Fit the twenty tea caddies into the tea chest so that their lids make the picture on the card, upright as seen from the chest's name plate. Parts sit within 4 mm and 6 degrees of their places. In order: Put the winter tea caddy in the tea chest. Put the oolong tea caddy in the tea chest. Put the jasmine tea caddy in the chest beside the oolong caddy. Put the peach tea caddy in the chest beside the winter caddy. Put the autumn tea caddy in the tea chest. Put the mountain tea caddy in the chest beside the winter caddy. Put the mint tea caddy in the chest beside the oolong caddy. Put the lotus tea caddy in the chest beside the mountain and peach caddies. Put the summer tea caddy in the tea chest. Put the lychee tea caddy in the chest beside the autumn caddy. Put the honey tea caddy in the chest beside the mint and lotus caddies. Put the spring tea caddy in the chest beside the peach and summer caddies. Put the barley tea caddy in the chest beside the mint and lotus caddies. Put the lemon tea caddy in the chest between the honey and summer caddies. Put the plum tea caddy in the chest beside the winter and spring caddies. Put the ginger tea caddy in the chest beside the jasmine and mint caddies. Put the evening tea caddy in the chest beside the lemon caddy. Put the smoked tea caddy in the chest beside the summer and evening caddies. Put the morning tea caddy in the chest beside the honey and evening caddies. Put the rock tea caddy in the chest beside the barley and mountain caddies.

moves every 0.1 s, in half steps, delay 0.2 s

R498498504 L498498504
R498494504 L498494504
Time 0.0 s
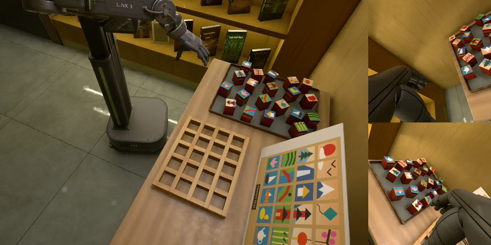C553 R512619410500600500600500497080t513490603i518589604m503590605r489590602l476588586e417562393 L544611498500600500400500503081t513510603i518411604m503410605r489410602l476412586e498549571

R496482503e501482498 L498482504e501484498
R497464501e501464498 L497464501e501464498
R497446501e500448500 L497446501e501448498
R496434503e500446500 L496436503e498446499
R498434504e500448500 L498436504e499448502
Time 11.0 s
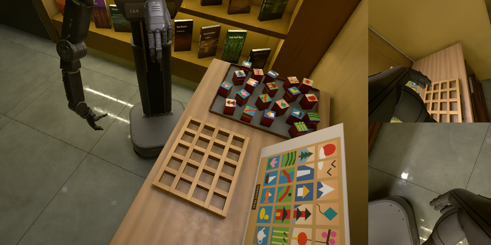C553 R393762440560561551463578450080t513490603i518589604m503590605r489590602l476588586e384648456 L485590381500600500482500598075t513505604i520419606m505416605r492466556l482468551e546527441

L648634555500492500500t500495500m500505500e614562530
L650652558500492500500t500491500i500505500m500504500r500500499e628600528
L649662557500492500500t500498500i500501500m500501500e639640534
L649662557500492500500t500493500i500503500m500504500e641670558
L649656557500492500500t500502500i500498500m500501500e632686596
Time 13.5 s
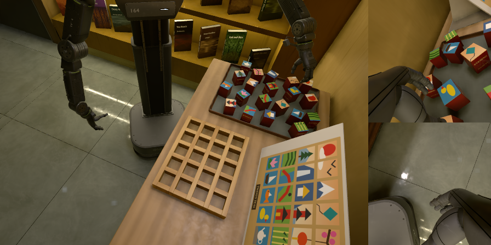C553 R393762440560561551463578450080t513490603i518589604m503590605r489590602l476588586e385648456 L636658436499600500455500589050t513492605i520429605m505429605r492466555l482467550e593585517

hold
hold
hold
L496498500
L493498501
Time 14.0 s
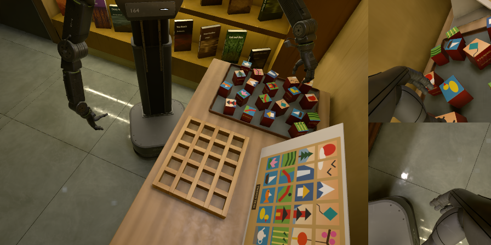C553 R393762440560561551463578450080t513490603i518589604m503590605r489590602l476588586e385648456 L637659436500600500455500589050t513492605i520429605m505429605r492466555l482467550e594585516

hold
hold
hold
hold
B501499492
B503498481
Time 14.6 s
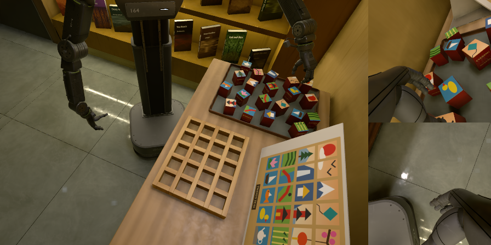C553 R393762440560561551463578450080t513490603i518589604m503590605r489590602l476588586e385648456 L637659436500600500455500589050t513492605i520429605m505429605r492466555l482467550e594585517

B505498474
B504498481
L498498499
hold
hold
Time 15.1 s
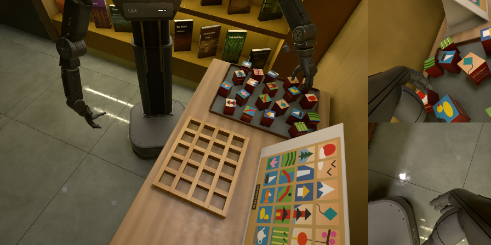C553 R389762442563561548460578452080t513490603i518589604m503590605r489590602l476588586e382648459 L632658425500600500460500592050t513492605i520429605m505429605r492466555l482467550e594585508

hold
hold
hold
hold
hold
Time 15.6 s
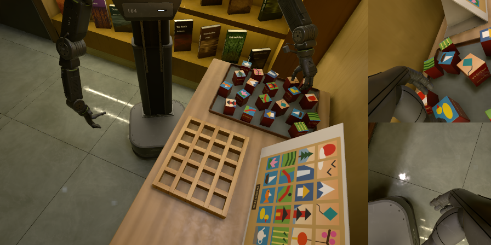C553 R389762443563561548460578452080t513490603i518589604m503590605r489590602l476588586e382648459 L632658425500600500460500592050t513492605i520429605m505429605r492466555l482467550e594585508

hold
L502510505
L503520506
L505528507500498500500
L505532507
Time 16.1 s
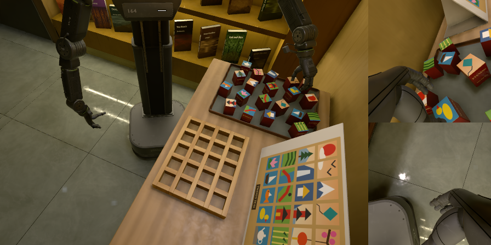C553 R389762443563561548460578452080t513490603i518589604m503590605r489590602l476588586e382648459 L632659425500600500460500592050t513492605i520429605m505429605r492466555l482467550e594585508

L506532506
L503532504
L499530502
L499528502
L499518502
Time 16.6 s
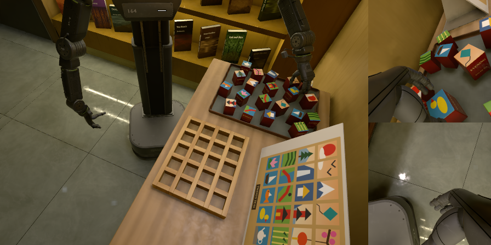C553 R389762442563561548460578452080t513490603i518589604m503590605r489590602l476588586e382648459 L634666426500600500459500591050t513492605i520429605m505429605r492466555l482467550e595585504

L499508502
hold
hold
hold
hold
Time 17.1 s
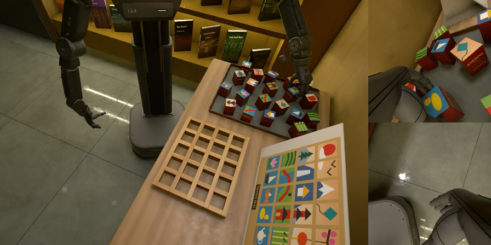C553 R389762442563561548460578452080t513490603i518589604m503590605r489590602l476588586e382648459 L634670426500600500459500591050t513492605i520429605m505429605r492466555l482467550e595585502

hold
L499498502
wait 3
Lt500495500i500505500m500505500
hold
Li500505500m500505500
Lt500496500i500504500m500504500
L499496502i500502500m500502500
L499494502t501489499i500504500m500504499r500500498l500500498
L499474502t501482497i499507499m500507498
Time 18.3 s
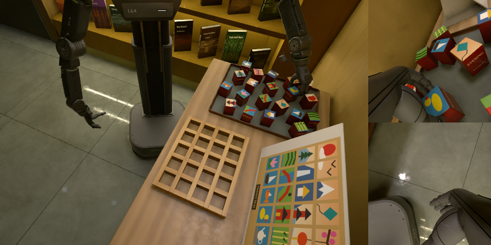C553 R389762442563561548460578452080t513490603i518589604m503590605r489590602l476588586e382648459 L634670426500600500459500591042t513488605i520434605m505434606r492466555l482467550e595585502

L496450503t501482497i499508499m500508498r500500498l501500498
L495420502t501481496i499511498m500510497r500500498l501499498
L487402495500502500500m500511497r500500498
L468412483500506500500r500500498l500500498
L444436465500510500500m500510498r500500498l500500498
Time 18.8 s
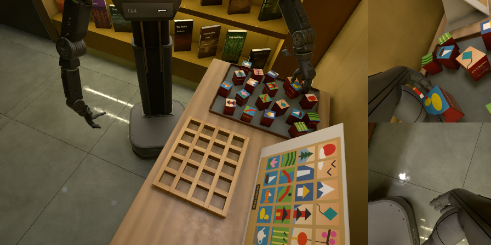C553 R389762442563561548460578452080t513490603i518589604m503590605r489590602l476588586e382648459 L633658426500600500459500591039t513486605i520435605m505435605r492466552l483467547e594584508

L414466444500514500500
L390484429500518500500r500500498l500500498
L374494418500522500500
L367498414500524500500
L365500413499524502500r500499499l500499499
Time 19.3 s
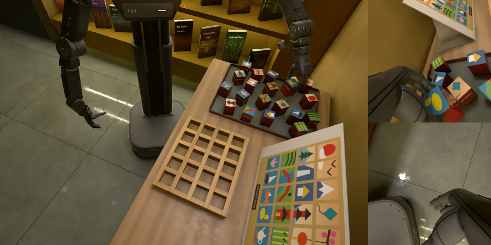C553 R389762443563561548460578452080t513490603i518589604m503590605r489590602l476588586e382648459 L618650416500600500468500595039t513487605i520435605m506435605r492466549l482467544e594583508

L365500413499524502500
L364498415499524502500
L364498415500524500500r499499499l500499499
L365496413500524500500e501500394
L365498413500524500500e493496383
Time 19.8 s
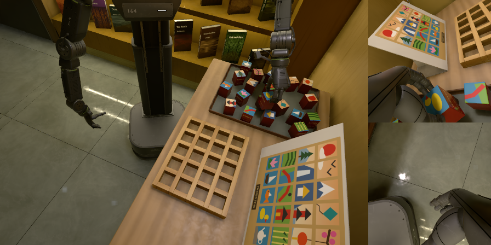C553 R389762442563561548460578452080t513490603i518589604m503590605r489590602l476588586e382648459 L589650396500600500485500599039t513487605i520435605m506435605r492465548l482466543e597583492

L367498414497524501500e481494379
L366498416497524501500e473494374
L366498416499524502500
L367496414500524500500
L367496414500524500500
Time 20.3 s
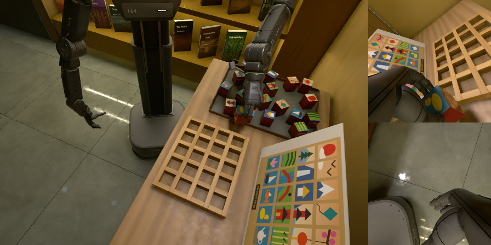C553 R389762442563561548460578452080t513490603i518589604m503590605r489590602l476588586e382648459 L560651377500600500503500600039t513487605i520435605m506435605r491465547l482465543e595582466

L367496414497524501500
L366498416497524501500e421502385
L366498416497524501500
L367498414500524500500
L368502415500522500500
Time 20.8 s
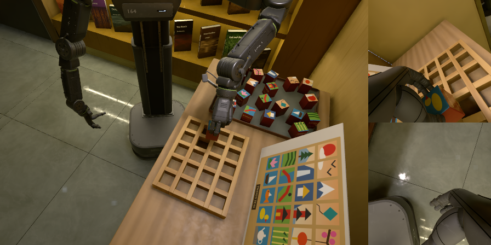C553 R389762442563561548460578452080t513490603i518589604m503590605r489590602l476588586e382648459 L531650357500600500522500598039t513487605i520435605m506435605r491465547l482465543e582583440

L381522422499520502500
L397540433497518501500e391536432
L425554453497514501500e413540455
L454552471e436536472
L480534487497504501500
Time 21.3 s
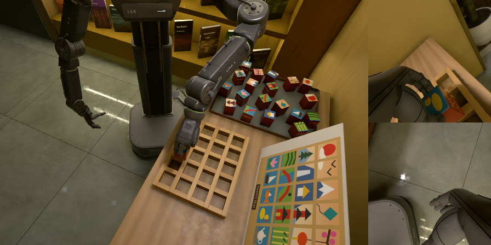C553 R389762442563561548460578452080t513490603i518589604m503590605r489590602l476588586e381648459 L504655340500600501537499593039t513487605i520435605m506435605r491465547l482465543e559587420

L496516495
hold
hold
hold
hold
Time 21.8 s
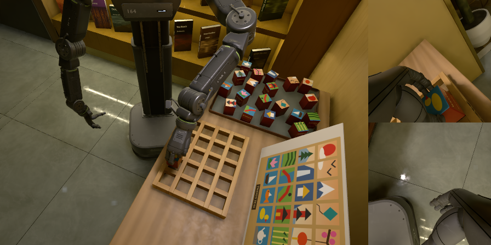C553 R389762442563561548460578452080t513490603i518589604m503590605r489590602l476588586e382648459 L500661337500600500540500592039t513487605i520435605m506435605r491465547l482465543e550591416

hold
L504500505
hold
hold
L503498504
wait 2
L502498501
L502500496500498500500
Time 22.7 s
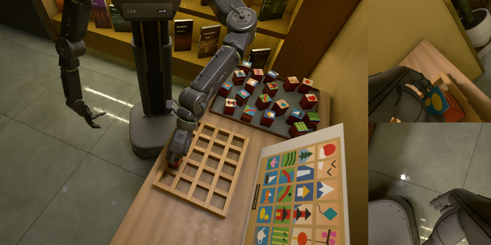C553 R389762442563561548460578452080t513490603i518589604m503590605r489590602l476588586e382648459 L500661337500600500540500592039t513487605i520435605m506435605r491465547l482465543e551592416

L500502496
L499504497
L500506500
L502508501
L503510504
L503512504
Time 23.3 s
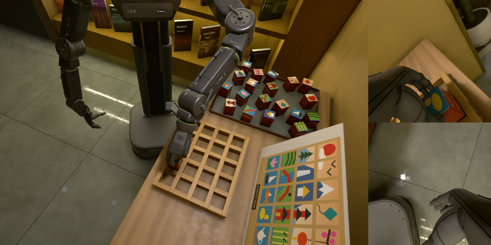C553 R389762442563561548460578452080t513490603i518589604m503590605r489590602l476588586e382648459 L500662336500600500539500592039t513487605i520435605m506435605r491465547l482465543e550592416

L501512503
L501512503
L501512503
L501512503
L501512503
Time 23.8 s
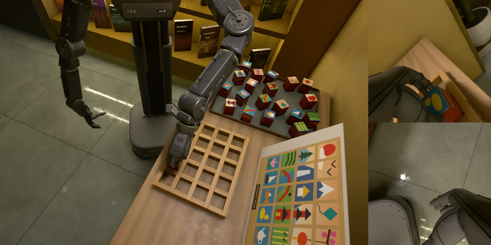C553 R389762442563561548460578452080t513490603i518589604m503590605r489590602l476588586e382648459 L500665336500600500539500592039t513487605i520435605m506435605r491465547l482465543e549594416

L501512503
L501512503
L501512503
L501512503
hold
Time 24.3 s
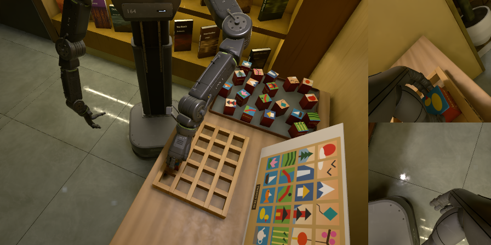C553 R389762442563561548460578452080t513490603i518589604m503590605r489590602l476588586e382648459 L500668336500600500539500592039t513487605i520435605m506435605r491465547l482465543e548597416

hold
L503500504
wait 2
Lt501489499i500505500m499506499
L501498503t500499500i500501500m500501500
Lt500501500i500499500m500499500
L501494503t500501500i500499500m500498500
L501478503t500502500i500498500m500498500
L504458505t500502500i500497500m500498500
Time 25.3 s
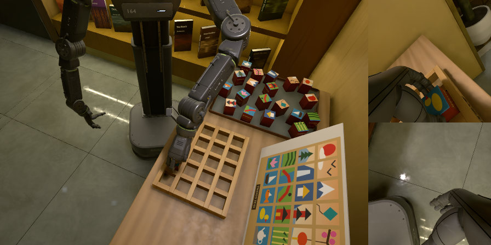C553 R389762442563561548460578452080t513490603i518589604m503590605r489590602l476588586e382648459 L500669336500600500539500592042t513488605i520434606m506434606r491465547l482465543e547597416

L517444516500498500500t500504500i500496500m500496500r500501502l500500501e533460506
L537442532500496500500r500501503l500502504
L568458555500492500500l500501503
L597478577500490500500r500501505l501501505
L616492592502488501500
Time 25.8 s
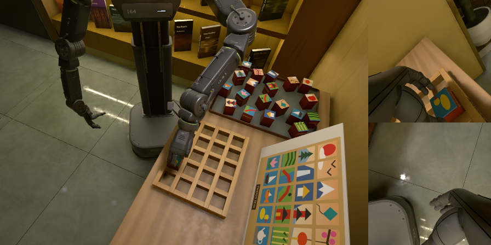C553 R389762442563561548460578452080t513490603i518589604m503590605r489590602l476588586e381648459 L503662338500600500538500593050t513492605i520430606m506430606r491466549l482466544e553591417

L626498600502486501500r500500504l501501503e611486589
L627500601502486501500r500500502e605486600
L629500602500486500500l500500501e596486609
L627500602502486501500
L627500602502486501500
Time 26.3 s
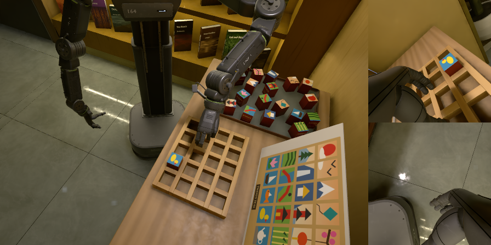C553 R389762442563561548460578452080t513490603i518589604m503590605r489590602l476588586e382648459 L526659356500600499529501596051t513493605i520429606m506429606r491466555l482467549e576587434

L627500602503486499500
L629502602503486499500
L629502602501486498500
L627502601500486500500
L627500602500486500500
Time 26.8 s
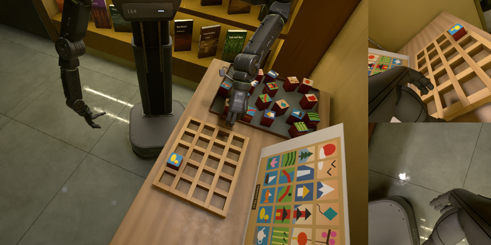C553 R389762443563561548460578452080t513490603i518589604m503590605r489590602l476588586e381648459 L554658378500600499519501598051t513493605i520429606m506429606r491466555l482467550e593585461

L625500601502486501500
L626500600503486499500
L626500600503486499500
L626498600501486498500e484496601
L626498600500486500500e484500593
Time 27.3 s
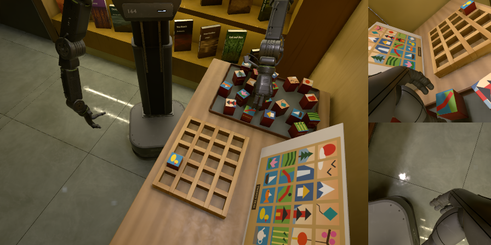C553 R389762443563561548460578452080t513490603i518589604m503590605r489590602l476588586e381648459 L582659400500600499509501600051t513493605i520429606m506429606r491466555l482467550e597584490

L624498599500486500500e479502584
L623500601500486500500e479504573
L624498599501486498500e479512559
L624500599501486498500
L619506596501488498500
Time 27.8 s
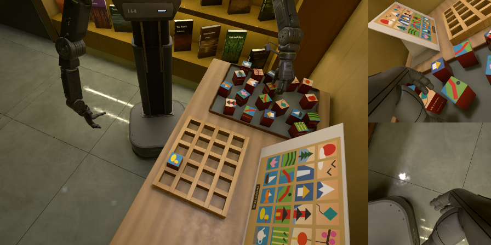C553 R389762443563561548460578452080t513490603i518589604m503590605r489590602l476588586e381648459 L609659421499600500498500600051t513493605i520429606m506429606r491466555l482467550e593584510

L611514589501488498500
L586522569
L557528547501494498500
L529522522
hold
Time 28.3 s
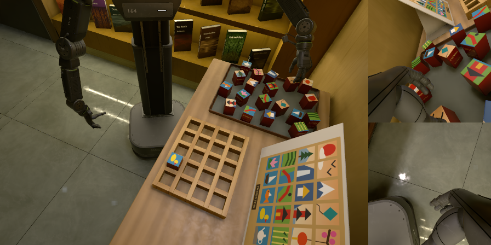C553 R389762443563561548460578452080t513490603i518589604m503590605r489590602l476588586e382648459 L634661441500600500488500599051t513493605i520429606m506429606r491466555l482467550e590588517

hold
L497498501
hold
hold
hold
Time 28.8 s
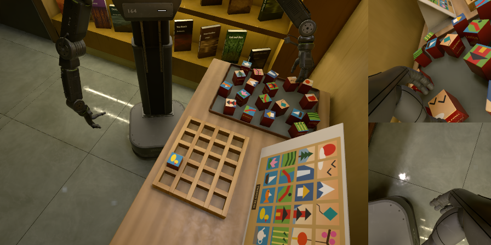C553 R389762443563561548460578452080t513490603i518589604m503590605r489590602l476588586e381648459 L638664444500600500487500599051t513493605i520429606m506429606r491466555l482467550e591590516

L496498500
L494498499
hold
hold
hold
L500506500500498500500
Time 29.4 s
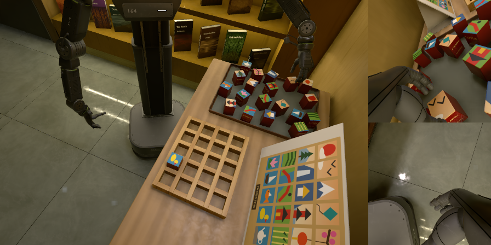C553 R389762443563561548460578452080t513490603i518589604m503590605r489590602l476588586e382648459 L638664444500600500487500599051t513493605i520429606m506429606r491466555l482467550e590589516

L502516501
L502528501
L502534501
L500526500
hold
L497502501
